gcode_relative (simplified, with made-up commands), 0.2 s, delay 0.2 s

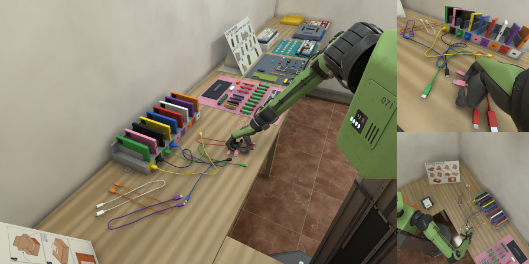R 227 -462 -2, 16 34 -93, 91 -42 0, 13, tips 17 27 106, 17 67 108, 6 43 74, -10 40 66. Base. Camera 476 339 789, -7 -77 -63, -99 12 -2

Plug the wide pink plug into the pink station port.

G91 G1 X-0.3 Y0.2 Z-3.6 A-0.7 B0.0 C-0.5 S12.6
